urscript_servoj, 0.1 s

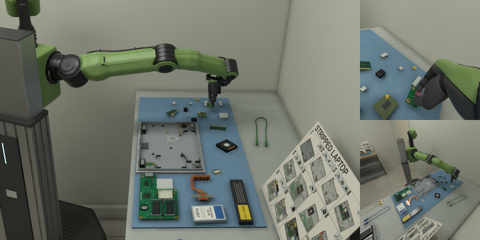R joints -49 112 44 69 90, 440 -614 58, -3 7 -100, 86 51 1, 4, tips 15 33 124, 16 59 125, 7 45 65, -10 42 57. Torso joints 526. Base. Camera -1315 -1026 978, 83 26 -49, 32 -95 4
servoj([-0.8551, 1.9485, 0.7703, 1.2000, 1.5742])
rq_move(244)
set_thumb([0.015, 0.033, 0.124])
set_index([0.016, 0.059, 0.125])
set_middle([0.007, 0.045, 0.065])
set_ring([-0.010, 0.042, 0.057])
set_torso([0.526])
set_base([0.000, 0.000, 0.0000])

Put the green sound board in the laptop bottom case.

servoj([-0.8518, 1.9459, 0.7708, 1.2001, 1.5723])
rq_move(255)
set_thumb([0.015, 0.040, 0.122])
set_index([0.016, 0.054, 0.123])
set_base([-0.044, 0.000, 0.0071])
